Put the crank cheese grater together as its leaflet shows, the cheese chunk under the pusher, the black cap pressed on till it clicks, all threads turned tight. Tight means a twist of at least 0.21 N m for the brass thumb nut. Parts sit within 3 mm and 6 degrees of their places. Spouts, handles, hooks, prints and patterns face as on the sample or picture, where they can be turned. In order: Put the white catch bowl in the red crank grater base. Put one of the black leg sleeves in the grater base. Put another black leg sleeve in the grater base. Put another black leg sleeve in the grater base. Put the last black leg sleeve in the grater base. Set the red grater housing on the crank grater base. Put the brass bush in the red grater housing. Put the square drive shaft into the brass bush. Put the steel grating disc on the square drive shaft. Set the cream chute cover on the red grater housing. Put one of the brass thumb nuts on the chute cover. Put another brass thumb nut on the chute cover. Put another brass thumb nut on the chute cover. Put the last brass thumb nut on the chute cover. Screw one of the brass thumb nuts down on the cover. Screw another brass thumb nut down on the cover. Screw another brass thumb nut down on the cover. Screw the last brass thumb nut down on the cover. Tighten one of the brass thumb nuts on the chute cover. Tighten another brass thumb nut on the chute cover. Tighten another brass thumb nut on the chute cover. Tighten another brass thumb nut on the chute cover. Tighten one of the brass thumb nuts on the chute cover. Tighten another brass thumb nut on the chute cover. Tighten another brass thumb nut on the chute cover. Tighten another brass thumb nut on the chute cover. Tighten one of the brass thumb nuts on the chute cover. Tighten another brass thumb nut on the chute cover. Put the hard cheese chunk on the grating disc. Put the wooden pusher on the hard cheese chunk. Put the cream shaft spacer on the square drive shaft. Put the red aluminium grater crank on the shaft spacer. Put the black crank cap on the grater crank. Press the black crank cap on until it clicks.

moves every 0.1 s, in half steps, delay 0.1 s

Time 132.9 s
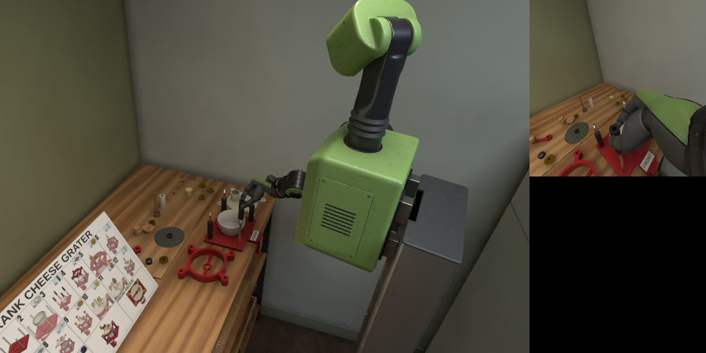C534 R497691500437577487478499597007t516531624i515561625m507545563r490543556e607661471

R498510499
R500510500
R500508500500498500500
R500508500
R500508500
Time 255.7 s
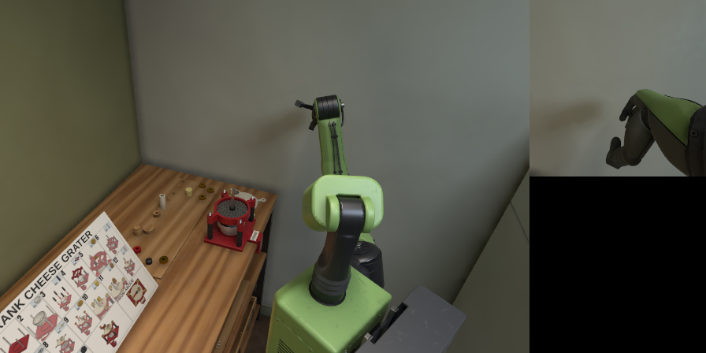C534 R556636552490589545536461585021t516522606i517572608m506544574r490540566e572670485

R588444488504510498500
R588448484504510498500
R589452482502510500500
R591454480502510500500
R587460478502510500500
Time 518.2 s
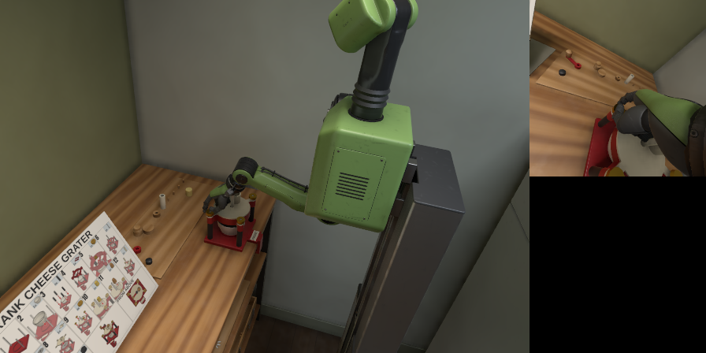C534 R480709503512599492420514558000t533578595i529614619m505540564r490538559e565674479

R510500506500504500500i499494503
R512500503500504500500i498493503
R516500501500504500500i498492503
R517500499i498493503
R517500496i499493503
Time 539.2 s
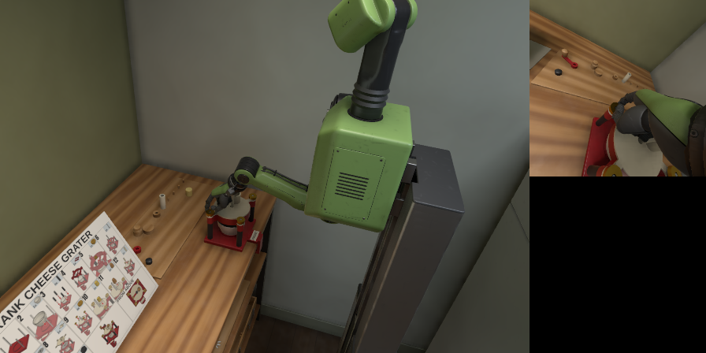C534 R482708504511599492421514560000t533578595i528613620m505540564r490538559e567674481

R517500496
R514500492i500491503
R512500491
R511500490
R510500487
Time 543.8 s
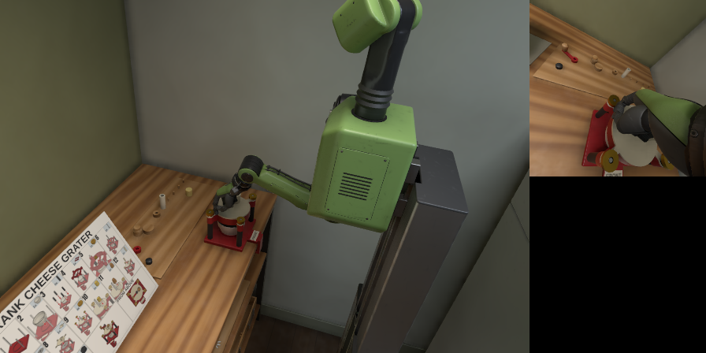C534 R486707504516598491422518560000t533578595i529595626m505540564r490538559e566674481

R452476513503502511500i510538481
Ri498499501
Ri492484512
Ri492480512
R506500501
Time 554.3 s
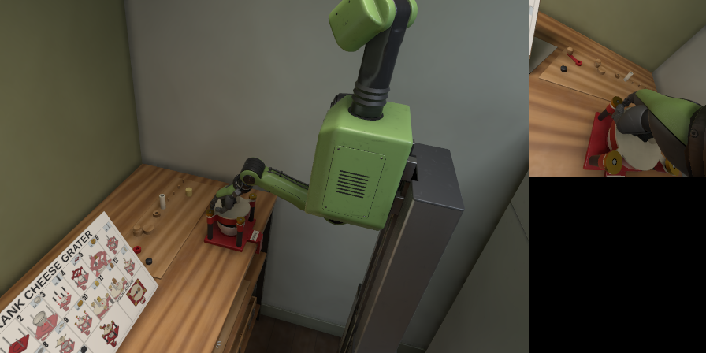C534 R485708502512599493419514557000t533578595i519617618m505540564r490538559e570674479

R484502469500488500500i515474507
R481502470i515473507
R481502470498490499500i517474506
R483504471i518476505
R482504472498492499500i519478504
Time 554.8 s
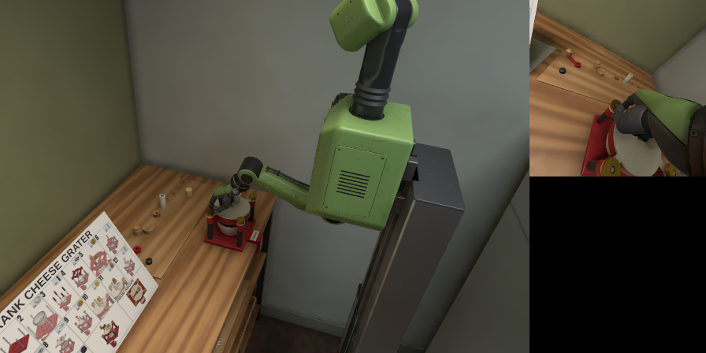C534 R483708503511599493419513557000t533578595i518608622m505540564r490538559e568674479

R483504473i520478503
R484504476499494497500i520479503
R488504478i521481502
R489504479498496499500
R491504480498498499500i520488501
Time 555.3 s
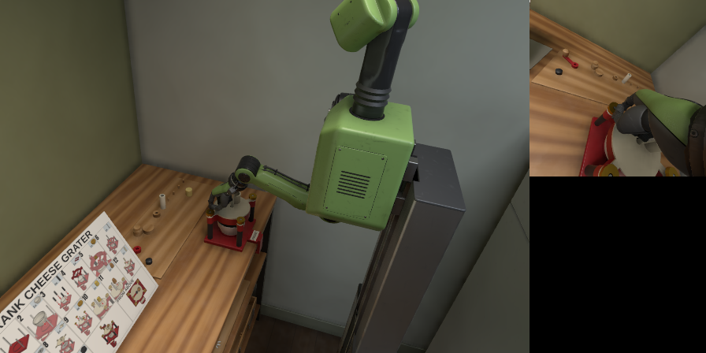C534 R482708505512599493420513558000t533578595i521599624m505540564r490538559e566674481

R494504480
R495504478498496499500i516491500
R495504478498496499500i515493500
R498504477498496499500i513494499
R500502477498496499500i513495499
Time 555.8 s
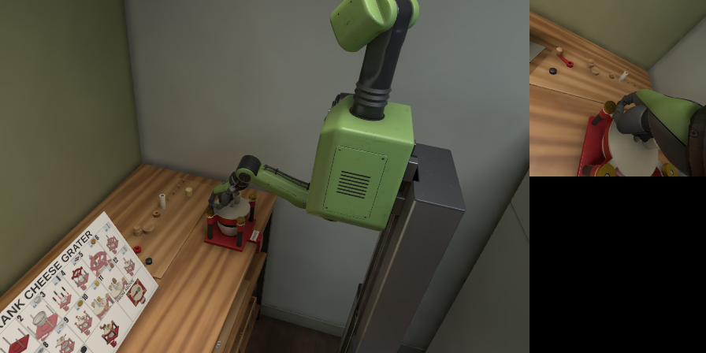C534 R483708507511599493422513561000t533578595i531599624m505540564r490538559e567673482

R503502476498496499500i511497499
R503502476i509495500
R503502476i508496500
R505502477i507497500
R506502475i507496500
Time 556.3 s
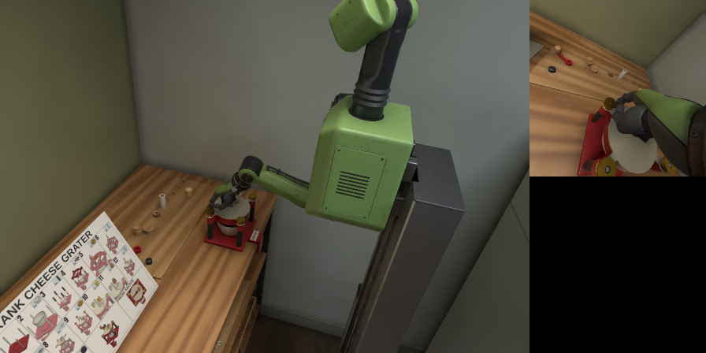C534 R485708506511599492423514563000t533578595i535607622m505540564r490538559e570673482

R506500475i506496501
R504500474i505494502
R503500472500492500500i504492503
R503500472500490500500i504490503
R502500471500490500500
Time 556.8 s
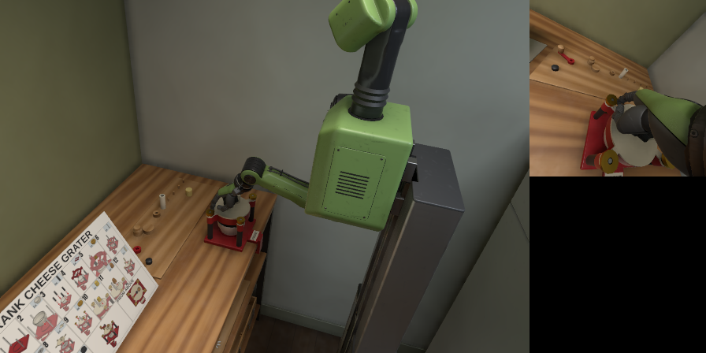C534 R487709504511599492422514562000t533578595i533616619m505540564r490538559e572673481

R500500469500488500500i505487505
R497500470500488500500i506487505
R496498469500488500500i507485506
R494500468500488500500i508482506
R491500469500488500500i509481507
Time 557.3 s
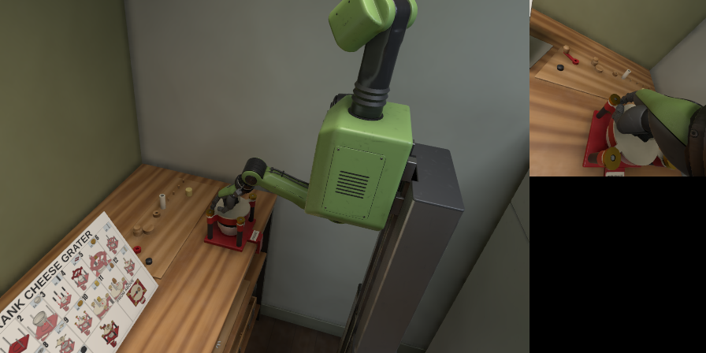C534 R487709503512599492421514559000t533578595i527620617m505540564r490538559e572673480

R489500468500486500500i510480507
R488500467i512477508
R485500467500486500500i514475508
R482500468i515476507
R479500469i516475507
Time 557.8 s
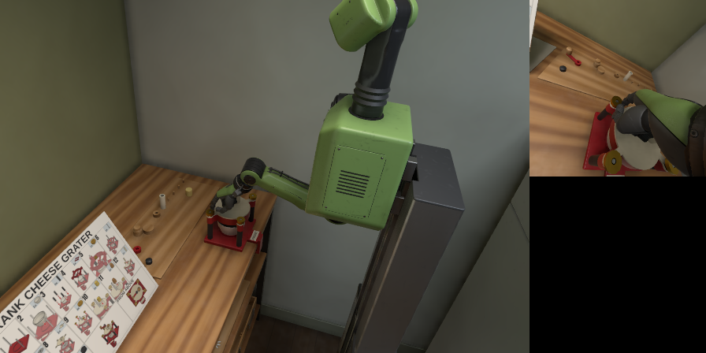C534 R485708503512599493419514557000t533578595i520616619m505540564r490538559e570674479

R479502469i518475506
R481502470i519475505
R480502471i520477504
R481502474498492499500i522478504
R482502475i522480503
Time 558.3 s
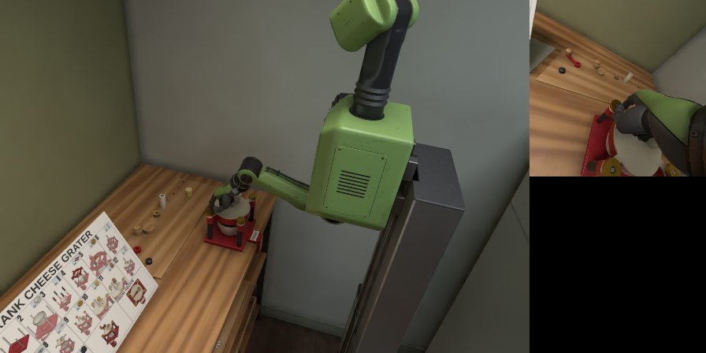C534 R483708504512599493419513557000t533578595i518605622m505540564r490538559e567674480

R482502475498492499500
R487502475498492499500i521483502
hold
Ri521488501
Ri520487501
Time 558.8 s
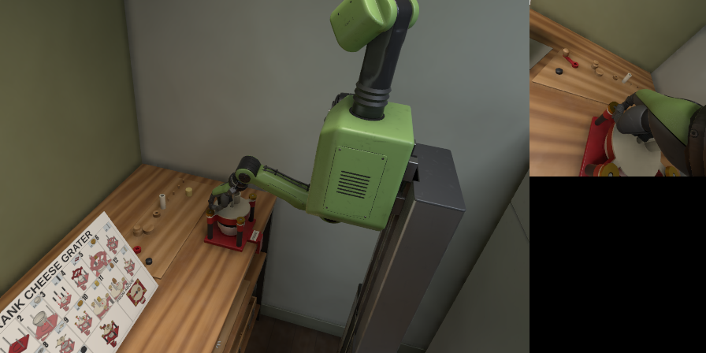C534 R482708505512599493420514558000t533578595i520601624m505540564r490538559e566674480

Ri521490501
Ri521489501
Ri522492501
hold
Ri522492500
R486496473500490500500i522493500
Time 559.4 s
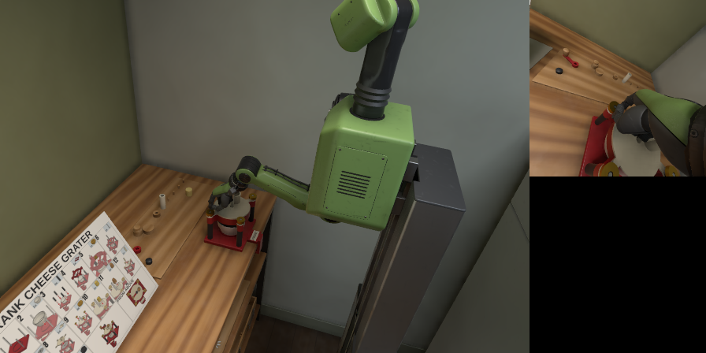C534 R482708505512599493420514558000t533578595i521604623m505540564r490538559e567674480

R486486473i523494500
R482464472502488501500i523495500
R476444471505484503500i522494500
R474442474511476502500i510497499
R474448493514472504500i491507499
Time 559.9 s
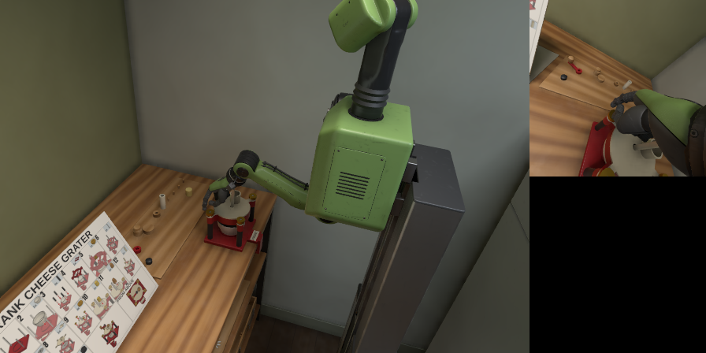C534 R478699501511599499414511550000t533578595i544601623m505540564r490538559e562674480

R474454508516472505500i487508499
R475458510517472503500
R475456506518472504500i494503499
R476456501518474504500
R480460502517478503500
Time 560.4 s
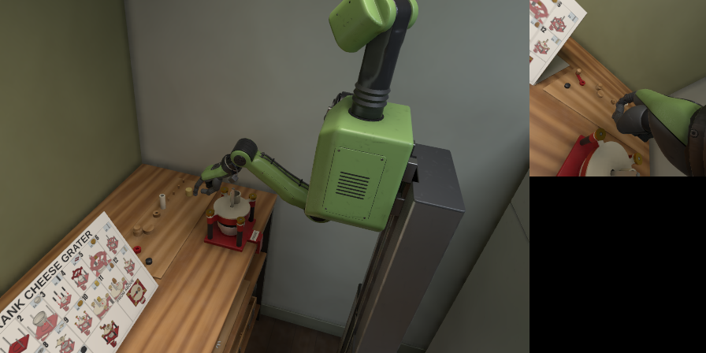C534 R472687504506598517404501528000t533578595i529610621m505540564r490538559e556674480

R483468504514482504500
R487476506511486502500
R492482505508490502500
R496490502
hold
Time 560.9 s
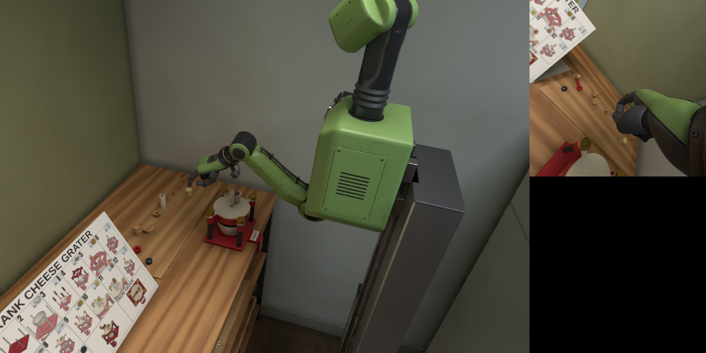C534 R469681506501597526402496517000t533578595i529610621m505540564r490538559e553673481

hold
hold
hold
hold
Rt500498502m500500501
Rt499484516i498499501m500498512
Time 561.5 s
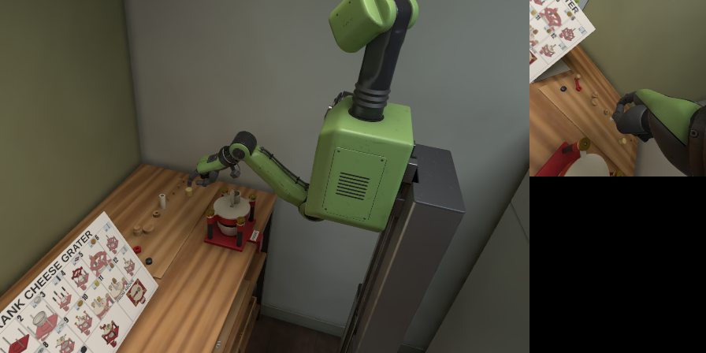C534 R469680506501596526402496518000t533578595i529610621m505540564r490538559e553673481

Rt494458529i496497502m500511540r500501502
Rt489432528i495496503m500542556r500501504
Rt486428513m501565545r500501505
Rt487451500m501555520r500501504
Rt492474496m500530503r500502504
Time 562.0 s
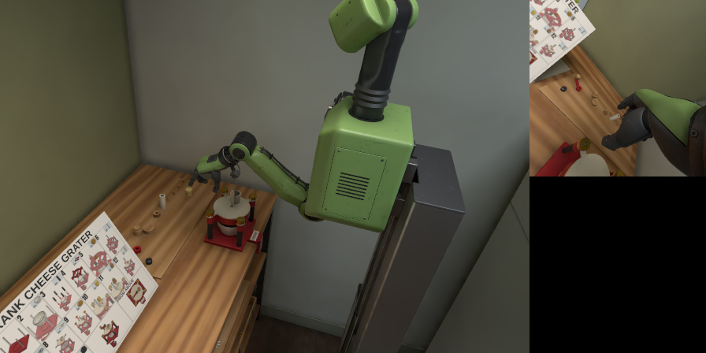C534 R469681506501596526402496518079t521504627i524607624m506588625r490539563e553673481

hold
Rm500503500r500501501
hold
Rt500499500
R500502500
R500514500e498514499
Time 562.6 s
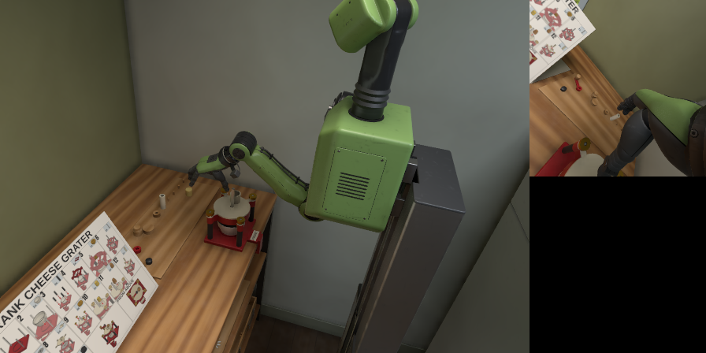C534 R469680506501596526402496518096t515488623i524606624m506606626r490540566e553673481

R500530500e498530499
R500544500e501542498
R500552500e504544498
R501552498e504544498
R501544498e501542498
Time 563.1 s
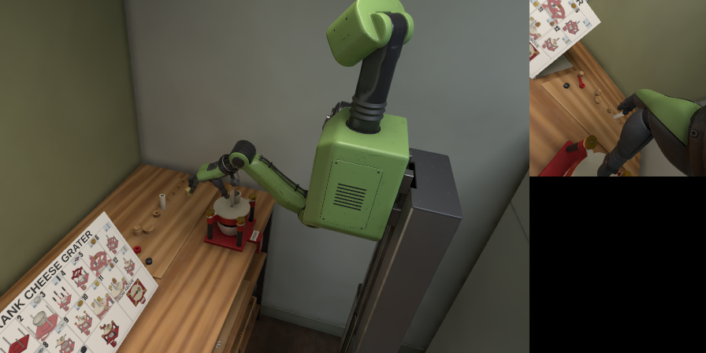C534 R469691506501597526402496517096t515488623i524606624m506606626r490540566e554683481

R498540499e497540501
R498538499e497540501
R500530500e492540502
R500514500e491526504
hold
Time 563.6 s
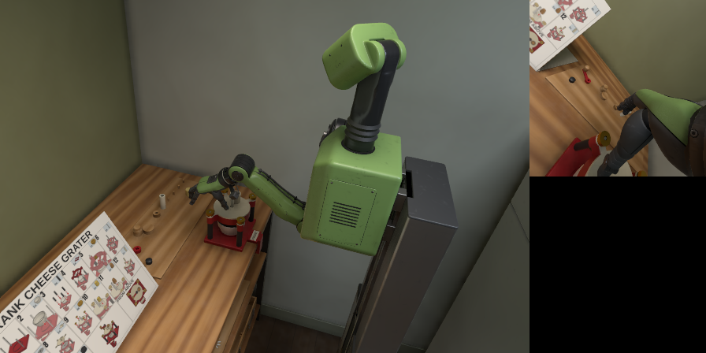C534 R469700505501597526402496517096t515488623i524606624m506606626r490540566e553692481

hold
hold
hold
R502508504t500503501i500497501m500497500
R505516508501502498500t500511501i500488501m500489499
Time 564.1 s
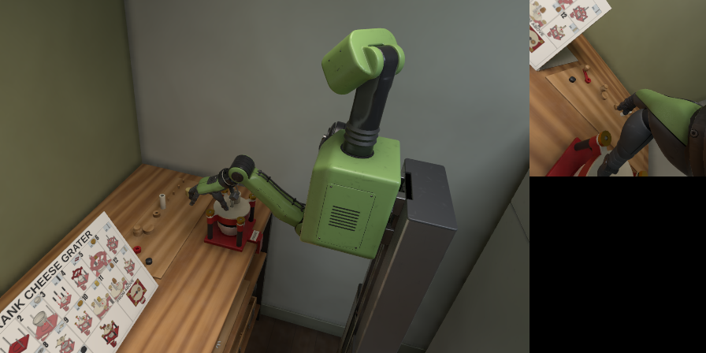C534 R469700505501597526402496517096t515488623i524606624m506606626r490540566e553693481

R504522505t500511501m500489500
R502522501t500513500i500489500m500488500
R500514500500500500500t500511500i500489500m500488500
Rt500513500i500488500m500488500
Rt500514500i500489500m500488500
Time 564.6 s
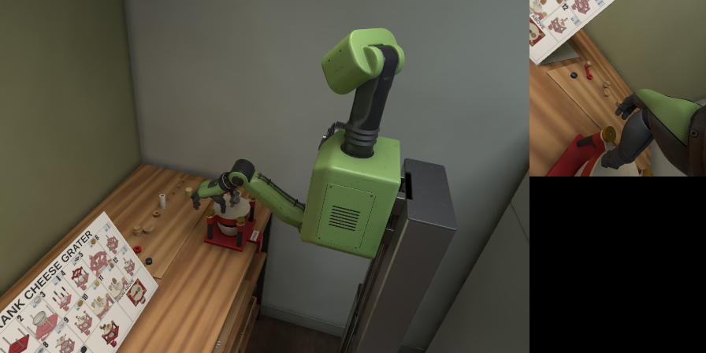C534 R469705506502596526402497518067t515506624i524587626m506588625r490540566e555694481

Rt500506500
Rt500507499m500496499r500500499
Rt500501500i500497500m500497500r500499500
Rt500503500i500496500m500497500
Rt500508499i500495499m500495499r500500499
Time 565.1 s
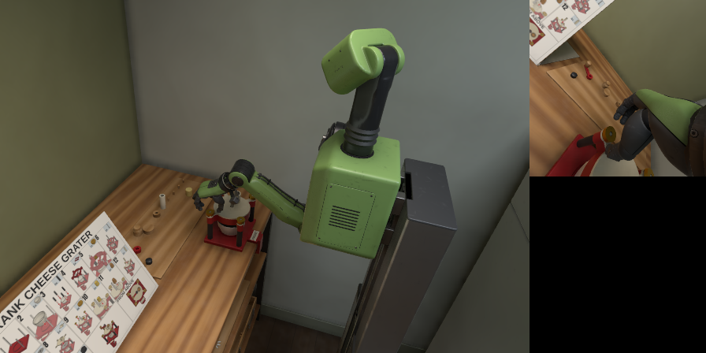C534 R469705506502596526402497518046t515517624i524578626m506577625r490540566e555694481

R501502498t500502500i500497500m500497500r500501500
R501512498t500503500i500497500
R499522497t501512498i499493499m500494499r500500498
R498524499500500500500t500503500i500498500m500499500r500500501
R498518499t500497501i500501501
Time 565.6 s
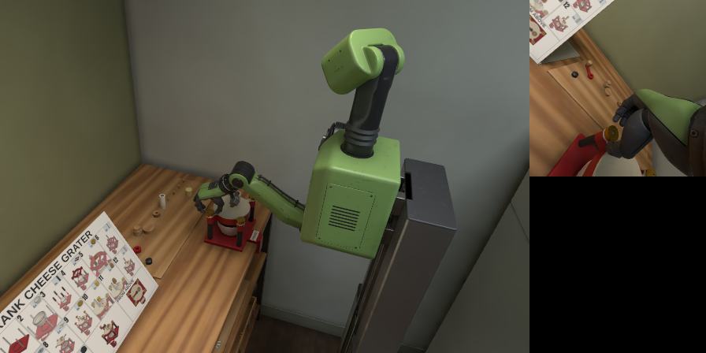C534 R469708506502597526402497518029t516527623i523570625m506571624r490540565e557694480

R500510500500500500500t499493501i501503501
hold
Rt500499500
hold
Rt500505500i500494499m500497500
Rt500505500m500496500
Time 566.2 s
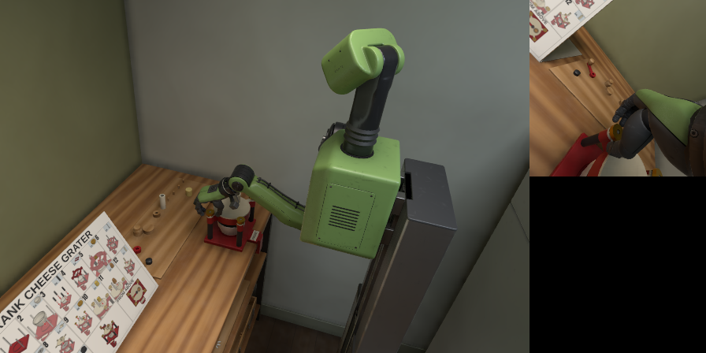C534 R469710506502597526402497518037t515521624i524572626m506573625r490541566e558694480

R498500499t500505500i500494500m500496500
Rt500504500i500496500m500496500
Rt500504500i500496500m500496500
Rt500499500i500495500m500496500
Rt500501500i499499500m501500500
R499500502493510503500t501513496i499495498m500496498r500500498
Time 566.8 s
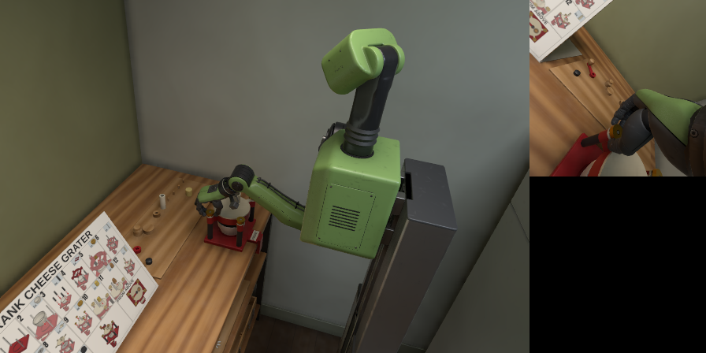C534 R469710506502597526402497518025t515525625i524564626m506566625r490541566e557694480

R501500503485522505500t502526492i498490496m500491496r500500497
R500498504482528506500t504532488i498486495m499487495
R500498504482528506500t504530489m499487495r500500497
R499498506481528507500i498485495m499486494r500500497
R499498506483528508500r500500497
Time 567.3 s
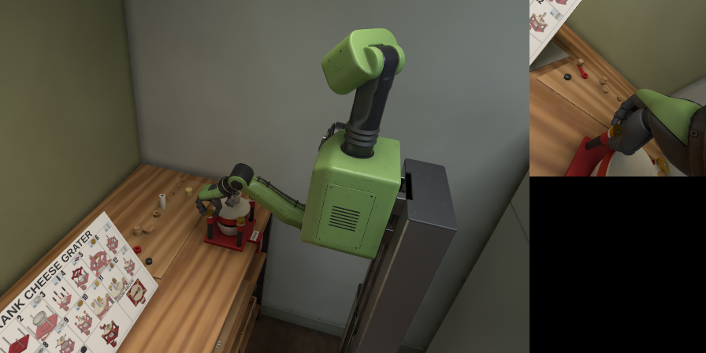C534 R469710506501599512407497538019t516530624i524563625m506566625r490541563e557693482

R500498507483528508500r500500497
R500498507484528511500
R501498506484528511500i497488496r500501497
R503498507484528511500
R503498507484528514500
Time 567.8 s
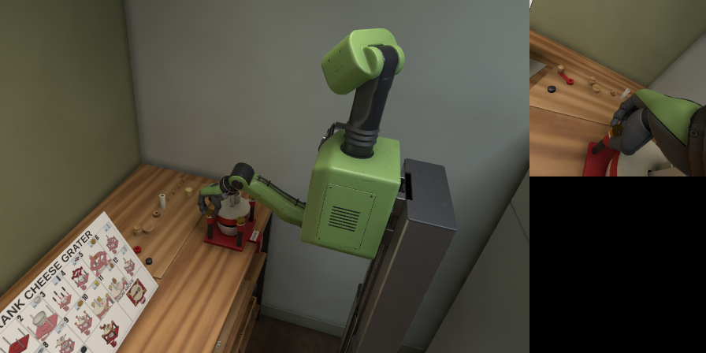C534 R469710506494600497420497560019t514530624i524561625m505565624r490541558e558693484

R503498507485528517500m500486495r500501498
R506498506485526517500
R506498506486524515500
R504498505491516511500
hold
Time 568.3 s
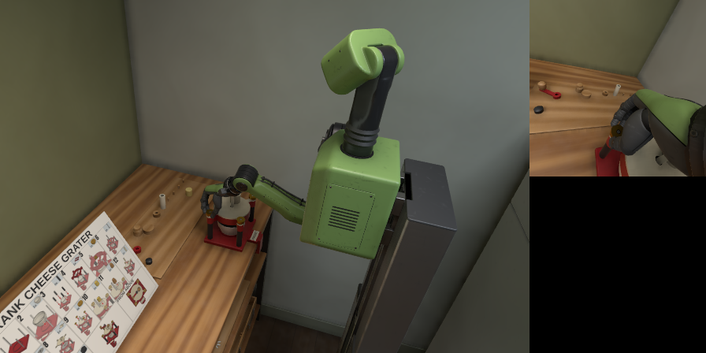C534 R469710506479597487437497577019t514529624i524561625m506566624r490542556e563693485

hold
Rt504522492i498491497m499489496r500501500
Rt501508498i499497499m500496499r500501500
Rt500499500i500501500m500501500r500499500
Rt500498500i500502500m500502500r500499500
Rt500498500i500503500m500503500
Rt500497500i500504500m500504500
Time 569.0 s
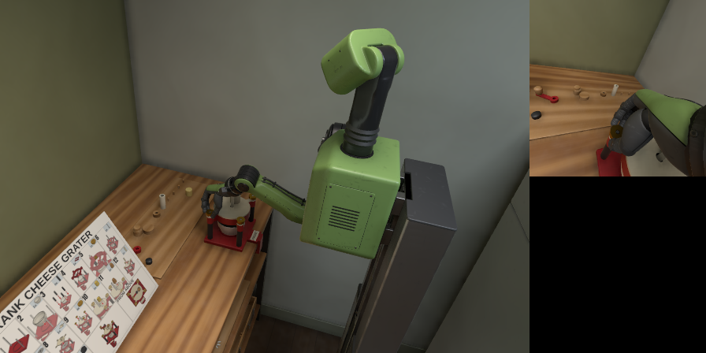C534 R469710507478596486438497578024t514526624i524563625m506567625r490542556e564693485

R500500500t501491500i500512500m500508501r500499504
Rt501492500m500505501r500499505
Rt501495500i500507500r500499505
Rt501499500m500501500r500499506
Rr500499505
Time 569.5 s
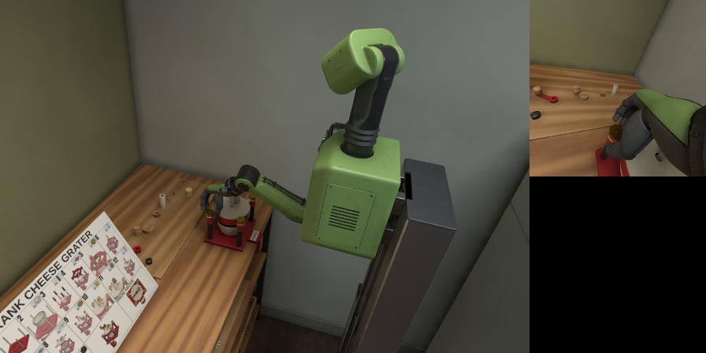C534 R469710507477596486438497578042t515518624i524575625m506574626r490541561e564693485

hold
Rr500500502
hold
hold
R498500499507490493500t500503500i499499500m500498500
R498500496513480487500t500510499i499495500m500495499r500500498
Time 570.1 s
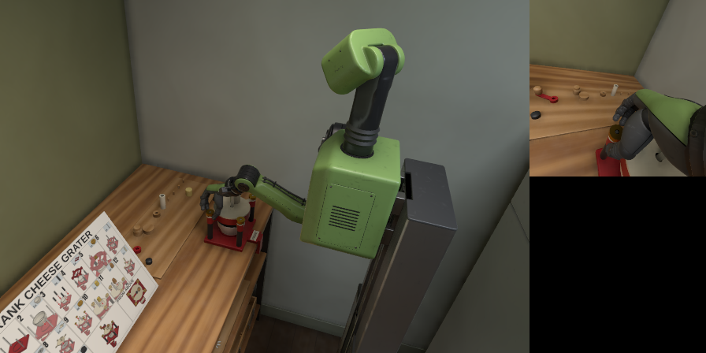C534 R469710507480597488435496576041t515519624i524575625m506575625r490540566e563693485

R496498495515476483500t500504500i500498500m500498500r499500500
R498500496515474483500t501510498i500494499m500495498r500500498
R497500498516472486500t500496500i500501500m500501500r500500501
R499500497517472487500
R499500497516472489500t499494501m500503501
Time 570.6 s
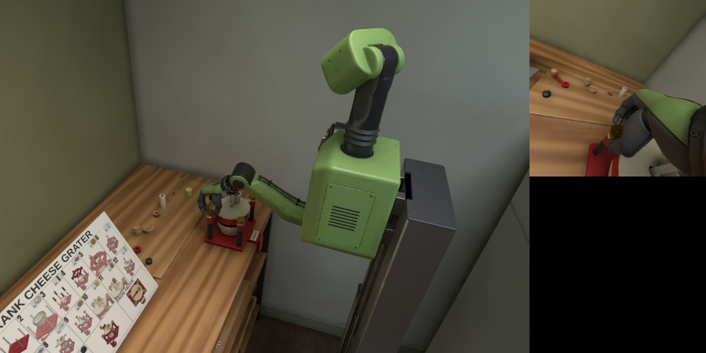C534 R469710507495600499418496558034t515523624i523572625m506572625r490540566e558693484

R498500496515474491500
R498500496515474491500
R499500494517472492500
R500502496519472493500
R500502496518472494500
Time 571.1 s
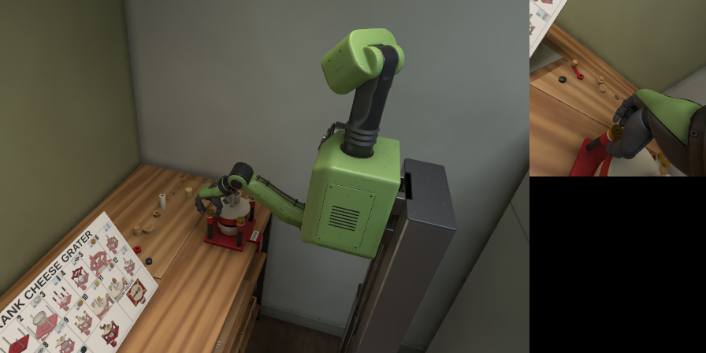C534 R469710506502599514406497535038t515520624i523573625m506573625r490540566e557694482

R500500496518472494500t500501500
R500500496518474494500
R499500497511484497500
hold
hold
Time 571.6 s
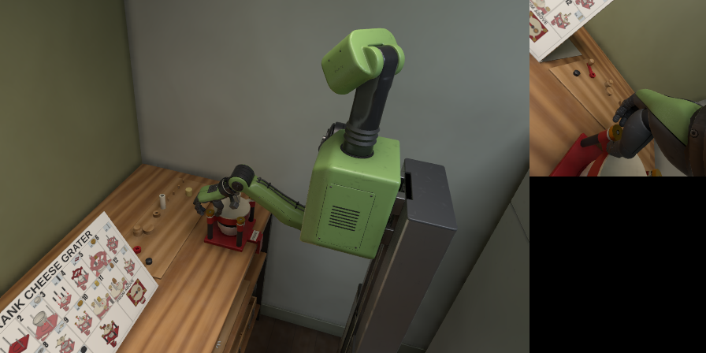C534 R469710506501597526402497517037t515521624i523573625m506573625r490540566e558694480

Rt500504500i500496500m500496500
Rt500505500i500495500
Rt500505500i500495500m500495500
Rt500504500i500495500m500495500
Rt500504500i500495500m500495500
R500500500497502501500t500499500i500495500m500498500
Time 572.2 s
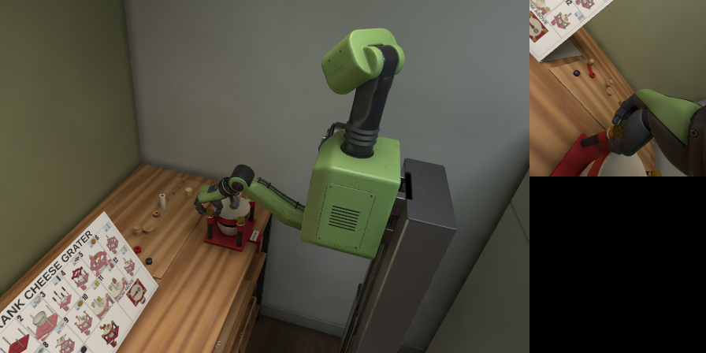C534 R469710506501597526402497517026t515526624i523567625m506567625r490540566e558694480

R500500500492512502500i500497500m500501500
R501500503486522503500t501512497i499496499m500494498r500500499
R501500506482526506500t502523493i499491497m500489496r500500497
R500500504482528506500t502523493i499490496
R500498504481528507500t503524492i498489496m499487495r500500497
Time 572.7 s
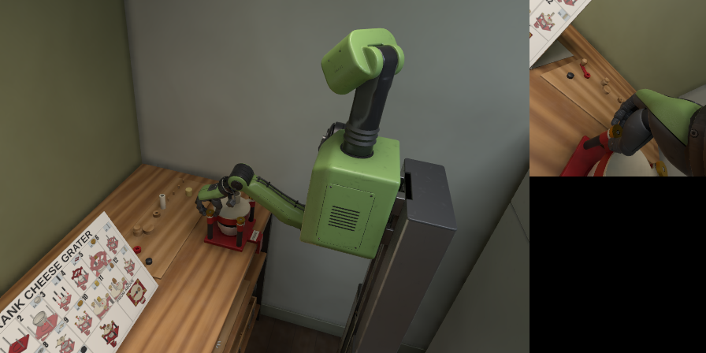C534 R469710506502599517405496530022t514528624i524563625m507566625r490540565e557694481

R501498506483528508500t505527490i498489496m499485494r500500497
R501498506483528508500t507530489i497488496m499484494
R501498506483528508500r500500497
R501498506484528511500
R503498507484528514500t509530488r500501497
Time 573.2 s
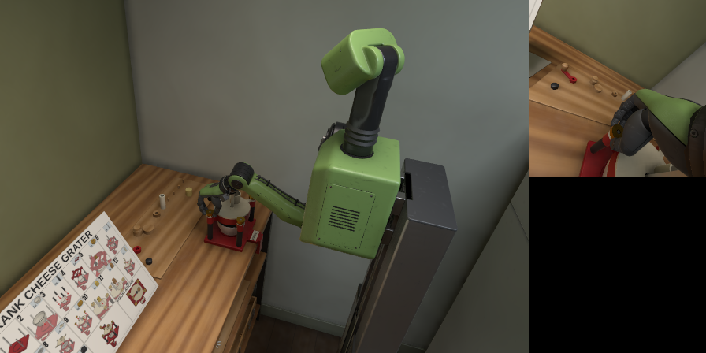C534 R469710506496600500417497556020t511529624i524562625m506566625r490540560e558693483

R504498505484528514500
R504498505484528514500
R504498505483528516500t511529489i497486495r500501499
R504498505485524517500
R502498504491516511500
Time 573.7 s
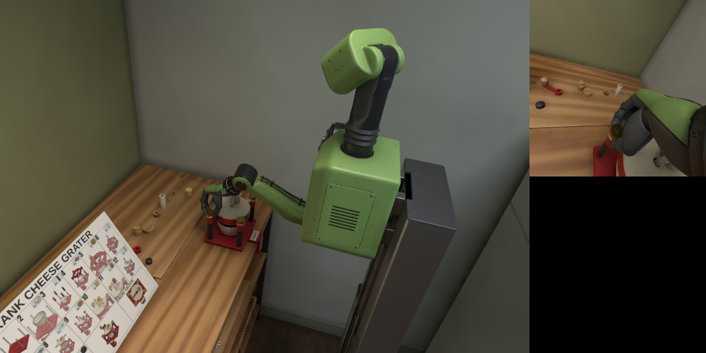C534 R469710507483598489433497574020t510529624i524563625m507566625r490541557e562693485

Rt513529488i498485494r500501499
hold
hold
Rt507516496i498492498m499492497
Rt499500500i499500500m500500501
Rt500499500i499502500m500502500r500499501
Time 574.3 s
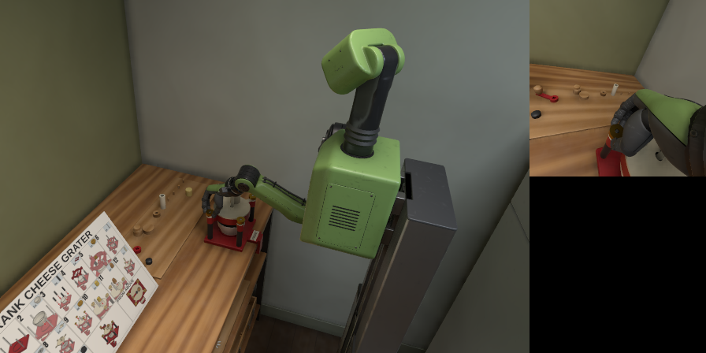C534 R469710507478597486438497578021t510528624i524564626m506566625r490543556e564693485

Rt500498500i500503500m500503500
R500500500t501497500i500504500m500504500
Rt502493500i500508500m500507500r500499502
Rt504492500i500508500r500499505
Rt504495501r500499506
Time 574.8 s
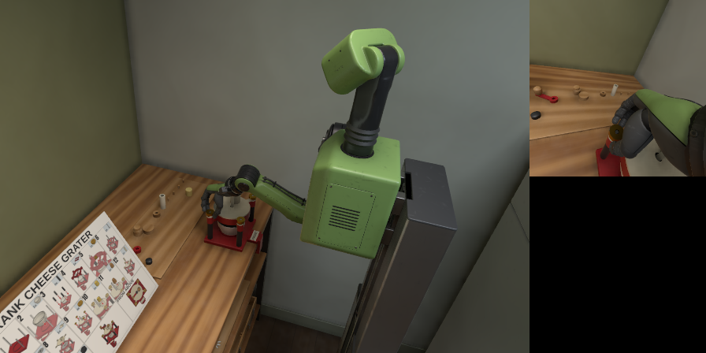C534 R469709507478596486438497578037t512520624i524572626m506573626r490541559e564693485

Rr500499506
Rt502500500m500501500
Rr500500503
hold
hold
R498500499507490493500i500499500m500499500
